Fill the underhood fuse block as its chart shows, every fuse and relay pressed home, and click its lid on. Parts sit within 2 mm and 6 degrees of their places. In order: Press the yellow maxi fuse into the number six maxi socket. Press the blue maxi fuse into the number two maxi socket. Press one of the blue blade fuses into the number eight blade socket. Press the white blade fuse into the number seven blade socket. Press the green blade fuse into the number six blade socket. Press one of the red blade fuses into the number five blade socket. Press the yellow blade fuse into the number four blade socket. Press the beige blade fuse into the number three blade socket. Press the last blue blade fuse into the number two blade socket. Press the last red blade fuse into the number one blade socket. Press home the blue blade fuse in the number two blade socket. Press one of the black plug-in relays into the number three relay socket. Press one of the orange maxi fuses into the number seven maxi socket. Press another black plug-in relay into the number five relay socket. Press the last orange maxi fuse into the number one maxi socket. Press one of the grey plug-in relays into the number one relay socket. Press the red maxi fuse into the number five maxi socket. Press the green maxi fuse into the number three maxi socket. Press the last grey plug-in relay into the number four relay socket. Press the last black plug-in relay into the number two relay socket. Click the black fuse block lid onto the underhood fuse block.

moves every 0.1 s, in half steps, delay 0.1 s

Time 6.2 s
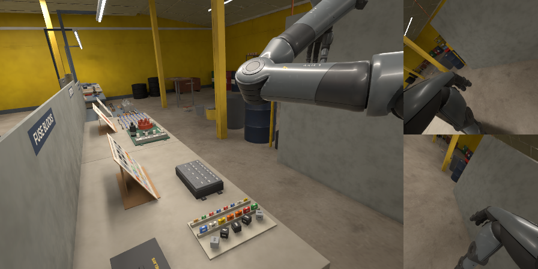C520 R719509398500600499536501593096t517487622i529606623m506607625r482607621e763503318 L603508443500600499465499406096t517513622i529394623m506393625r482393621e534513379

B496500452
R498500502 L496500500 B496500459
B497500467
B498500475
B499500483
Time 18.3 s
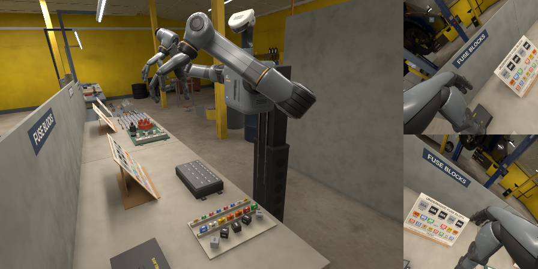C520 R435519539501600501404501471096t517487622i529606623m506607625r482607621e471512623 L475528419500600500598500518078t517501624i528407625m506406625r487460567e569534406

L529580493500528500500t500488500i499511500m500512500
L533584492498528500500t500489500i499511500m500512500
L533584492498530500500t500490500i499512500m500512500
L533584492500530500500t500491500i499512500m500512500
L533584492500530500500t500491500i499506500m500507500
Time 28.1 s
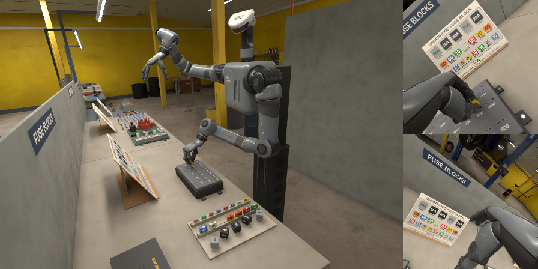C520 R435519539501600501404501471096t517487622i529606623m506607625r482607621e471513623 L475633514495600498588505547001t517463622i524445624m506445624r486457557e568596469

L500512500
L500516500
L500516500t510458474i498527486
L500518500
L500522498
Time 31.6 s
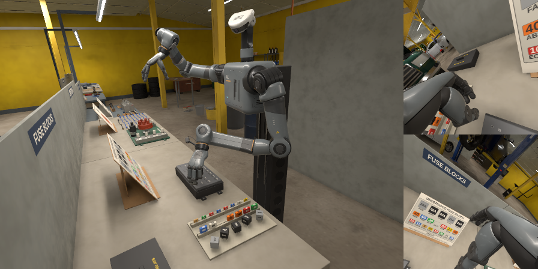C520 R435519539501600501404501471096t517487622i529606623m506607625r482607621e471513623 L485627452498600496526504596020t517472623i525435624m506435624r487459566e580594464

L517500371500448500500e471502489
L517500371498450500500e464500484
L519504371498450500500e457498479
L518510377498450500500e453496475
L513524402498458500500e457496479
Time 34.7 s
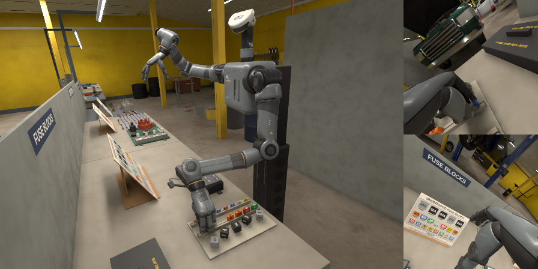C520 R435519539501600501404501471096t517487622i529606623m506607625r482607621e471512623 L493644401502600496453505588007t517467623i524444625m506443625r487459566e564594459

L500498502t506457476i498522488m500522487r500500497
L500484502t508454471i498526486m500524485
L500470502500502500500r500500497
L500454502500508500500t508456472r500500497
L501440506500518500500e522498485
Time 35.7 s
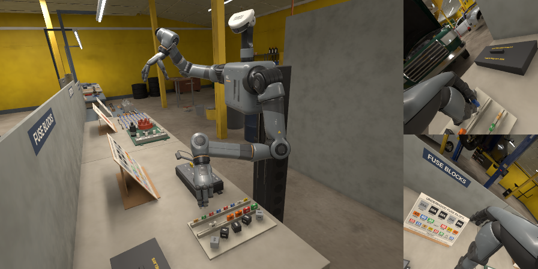C520 R435519539501600501404501471096t517487622i529606623m506607625r482607621e471513623 L493623414501600495490505599001t516463622i524444625m506444624r487459559e575594458

L503498610500554500500e563488507
L501502611502554500500r500499498e557486504
L501504611502554500500e550484498
L503504610502554500500e543482493
L503502610500554500500e537484488
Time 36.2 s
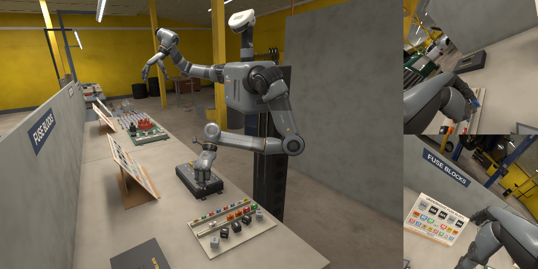C520 R435519539501600501404501471096t517487622i529606623m506607625r482607621e471512623 L493622444498600495539505592001t516463622i524444625m506444624r486457556e591590459

L501502613500554500500e526486485
L501504611502554500500e516488484
L500508605502552500500e510490483
L501516595502548500500e504492481
L500528568502540500500
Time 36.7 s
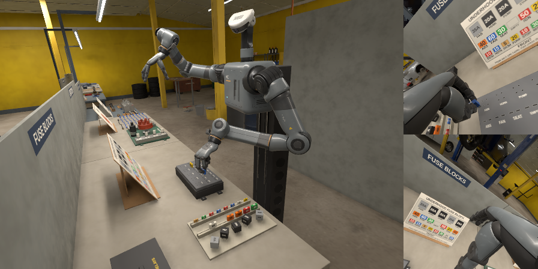C520 R435519539501600501404501471096t517487622i529606623m506607625r482607621e471512623 L494623473496600496578505562001t516463622i524444625m506444624r486457556e597587456

L501538542502530500500
L500538520502516500500
L498530504500506502500
L500518500
L500506500t510456472
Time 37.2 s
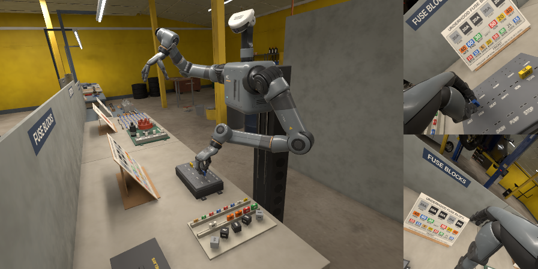C520 R435519539501600501404501471096t517487622i529606623m506607625r482607621e471512623 L494631481496600497588505547001t516463622i524444625m506444624r486457556e598585453

hold
hold
L498502500
hold
L498506500502498500500
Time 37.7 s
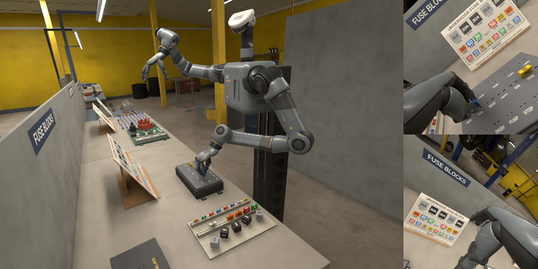C520 R435519539501600501404501471096t517487622i529606623m506607625r482607621e471512623 L493632481495600497588505547001t517463623i524444625m506444624r486457556e598585452

L498508500
L500510500
L500512500
L500512500
L500516500
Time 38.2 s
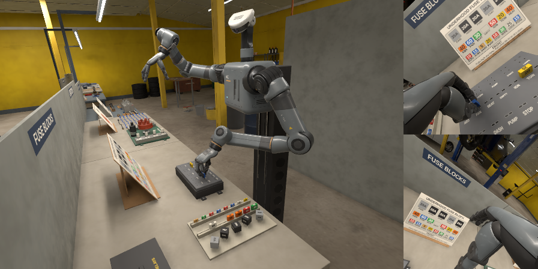C520 R435519539501600501404501471096t517487622i529606623m506607625r482607621e471512623 L493634481495600498588505548001t517463623i524444625m506444624r486457556e598586453

L500516500
L500516500
L502520500500500498500
L502524500
L500526500
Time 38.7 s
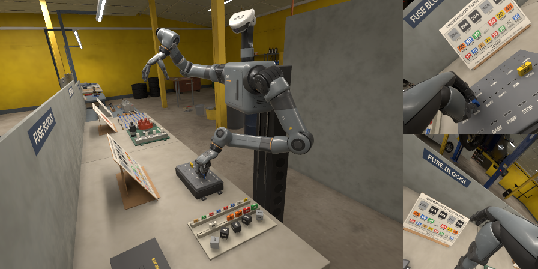C520 R436519539500600501404501471096t517487622i529606623m506607625r482607621e471512623 L493635481495600498588505547001t517463622i524444625m506444624r486457556e597586453

L500526500
L500528500t508456472i498525487
L498500500500500500500
L498500500500500498500
hold
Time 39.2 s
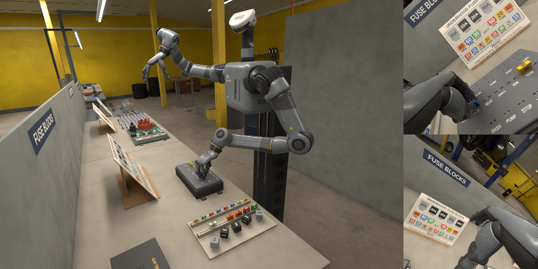C520 R436519539500600501404501471096t517487622i529606623m506607625r482607621e471513623 L493636481495600498588506547001t516462622i524444625m506444624r486457556e598586453

L500502500
hold
hold
L500502500t507463480i498521490m500520489
L500500500t502484494i499508497m500508496
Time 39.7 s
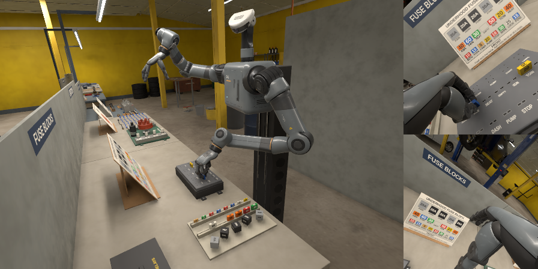C520 R436519539501600501404501471096t517487622i529606623m506607625r482607621e471512623 L493636481495600498588505547001t516462622i524444625m506444624r486457556e598586454

Lt500501500i500499500m500499500
L500498500t500501500i500499500
L500492500t500501500i500498500m500499500
L500484500t500501500i500498500m500498500
L504476496t500504499i500495499m500495499r500500501
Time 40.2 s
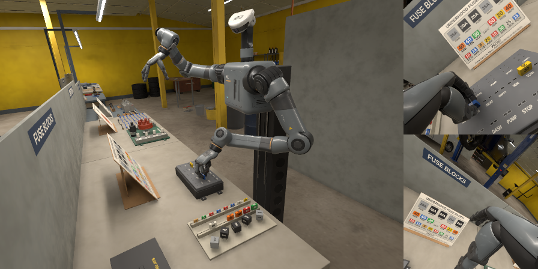C520 R435519539501600501404501471096t517487622i529606623m506607625r482607621e471512623 L493635481495600498588505547007t516466623i525442625m506442625r486457556e598586454

L507472489500496500500t501506500i501494500m500494499r500501505
L517474476500480500500t501505501r500501506
L526478463500464500500t501502501i500498500r500501505
L533484452498454500500r500501505e526498529
L536492446498450500500r500501505e524496530
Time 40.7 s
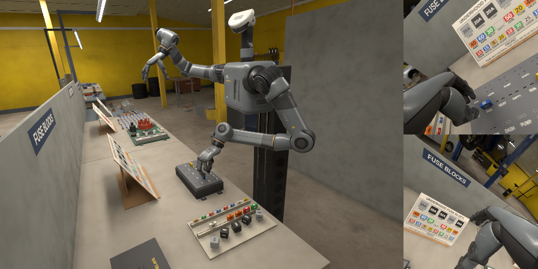C520 R435519539501600501404501471096t517487622i529606623m506607625r482607621e471512623 L496629476495600497581505559018t517471623i525436625m506436624r487459562e601585456

L538496443498448500500e522498534
L538500443498448500500
L538500443498448500500
L538500443498448500500
L538502443498448500500
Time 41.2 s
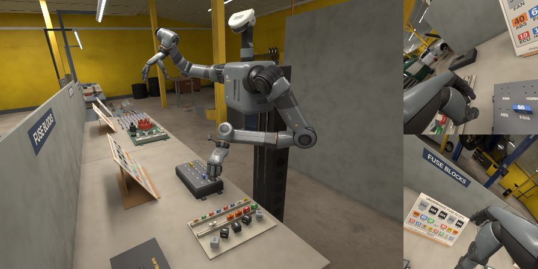C520 R435519539501600501404501471096t517487622i529606623m506607625r482607621e471512623 L507627460497600494541507591018t517470623i525436624m506436624r487460566e607584465

L538502443498448500500e497506530
L538502443498448500500
L536504444498450498500
L536510444498450498500
L534516446496448498500
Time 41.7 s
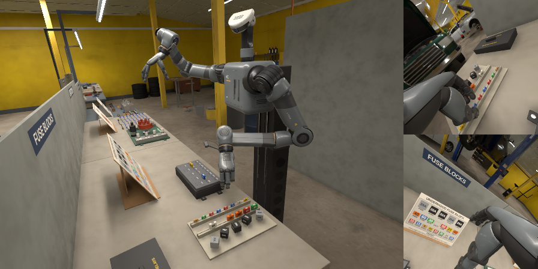C520 R435519539501600501404501471096t517487622i529606623m506607625r482607621e471512623 L518628444500600492494508600018t517470623i525436624m506436624r487460567e606586475

L529530454498450498500
L520542465498454498500
L510544481498466500500e467516514
L503538494498478500500e477510507
L500522500500490500500e486504504
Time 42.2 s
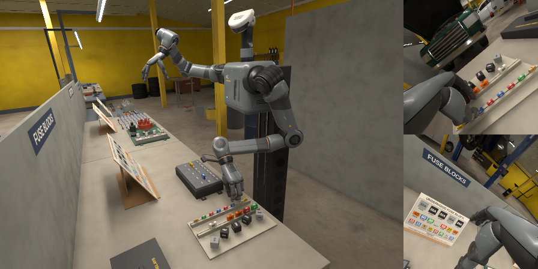C520 R435519539501600501404501471096t517487622i529606623m506607625r482607621e471512623 L524637435504600491456510589018t517470623i525436624m506435624r487460567e598590482

L500508502e494502501
L500502500500500500500
L500500500
L500502500t500499500i500501500m500501500
L502512500t500494498i500503499m500502499r500500499
L502522500t500499500i500501500m500501500r500500501
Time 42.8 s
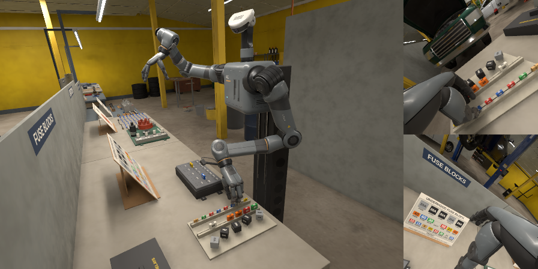C520 R435519539501600501404501471096t517487622i529606623m506607625r482607621e471513623 L524639435504600491453510588017t517470623i525436624m506436624r487460567e597591482

L502524500t501493498i500503499m500503499r500500499
L502520500t502485496i499507498m500507498r500500497
L502512500t503477492i499511497m500510496r500500497
Lt499507502i500497501m500498501r500500501
Lt498514504i501493502m500494503
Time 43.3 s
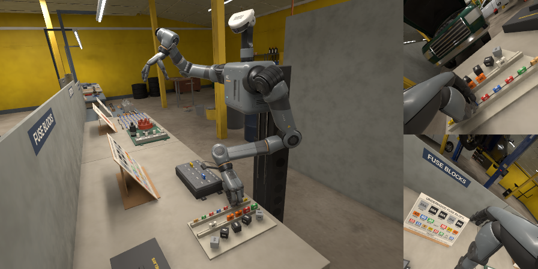C520 R435519539501600501404501471096t517487622i529606623m506607625r482607621e471513623 L524645435504600491454510588000t518457620i524443623m506443622r487459564e597591482

Lt498518505i501492502m500492504
Lt499509502i500497501m500497501
Lt500501500
L500500500t501490500i499506500m500506500
L498502500t500491500m500505500
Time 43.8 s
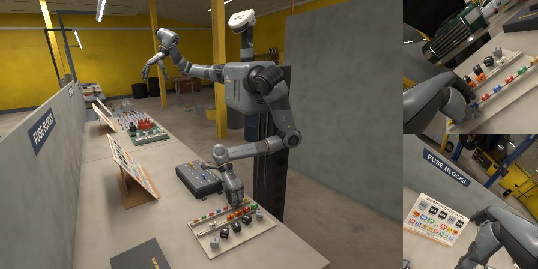C520 R435519539501600501404501471096t517487622i529606623m506607625r482607621e471513623 L524645435504600491454510588019t516472624i525436625m506436625r487459566e597591482

L498504500i499506500m500505500
Lt500493499i499506499m500506499
Lt500494500i499506500
Lt500498500m500505500
Lt503480492i499509496m500507496r500500499
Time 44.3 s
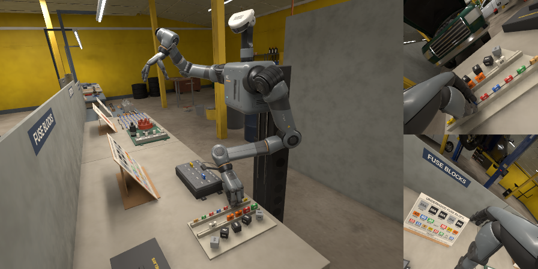C520 R435519539501600501404501471096t517487622i529606623m506607625r482607621e471513623 L524645435504600491454510588002t516462625i524444625m506444625r487459566e597591482

Lt506463479i499518490m500516490r500500497
L500494500t509451466i498524486m500522485
L500480498t509454468i498525486r500500497
L502464500500502500500t509455469i498526486r500500497
L500450502500508500500m500523485
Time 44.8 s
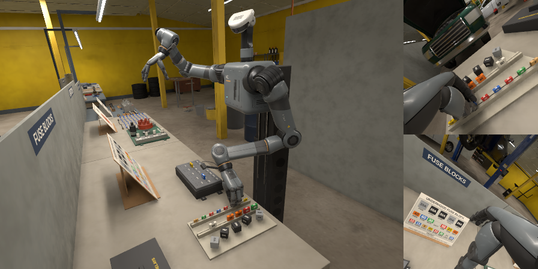C520 R435519539501600501404501471096t517487622i529606623m506607625r482607621e471513623 L524644435504600491454510588000t515459623i524444624m506444624r487459564e597591482

L494436515500520500500r500500497e520490486
L484424538500532500500e526488481
L473434565500542498500r500499497
L460462591500548498500
L450484608500550500500
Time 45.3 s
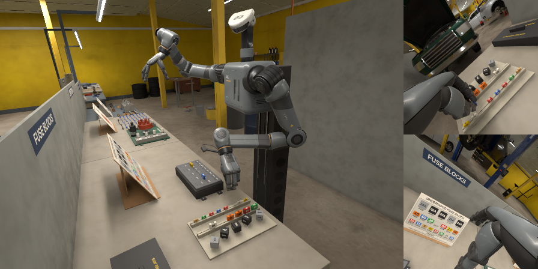C520 R435519539501600501404501471096t517487622i529606623m506607625r482607621e471512623 L521627443503600491474510596000t515459623i524444624m506444624r487459559e602589480

L447496615500552500500t512456470m500524485r500499498e490504487
L449500617500552500500e482508486
L449502615500550500500e475512491
L447502615502550502500e467514496
L447502617502552502500e462516500
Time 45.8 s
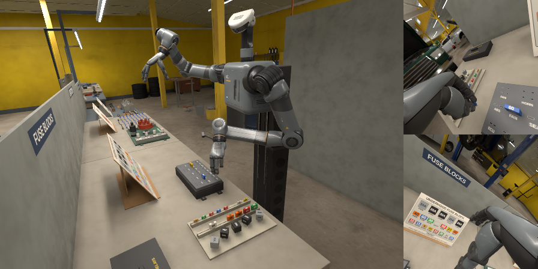C520 R435519539501600501404501471096t517487622i529606623m506607625r482607621e471512623 L508624470499599489517511598000t513458623i524445624m506443625r486458557e598590477

L447502617502552500500t514456470m500525484e456516503
L447502617502552500500e449516508
L447502617502552500500e445514510
L447502615502552500500e443514513
L450504608502548502500e443510515
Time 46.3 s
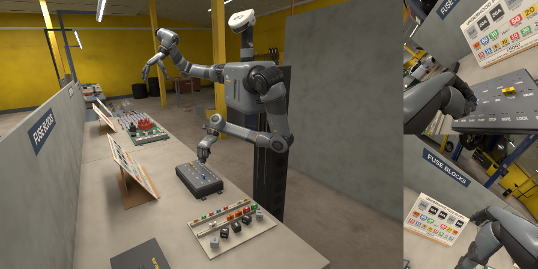C520 R435519539501600501404501471096t517487622i529606623m506607625r482607621e471512623 L493625504494599492563510577000t514458623i524444624m506443625r486458556e586594479

L455512598502544502500
L466522574502536500500
L477532547502526500500
L489536523502518502500
L495532509
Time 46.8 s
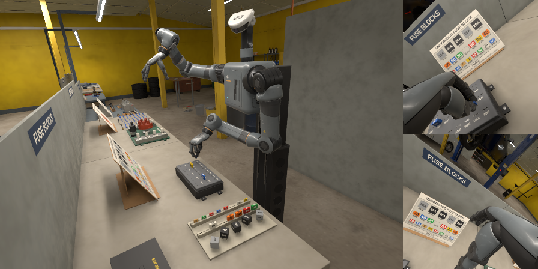C520 R435519539501600501404501471096t517487622i529606623m506607625r482607621e471512623 L482629526492600494586510550000t514458623i524444624m506443625r486458556e574596481

L498524502
hold
L500502500
hold
Lt514456470i498527486
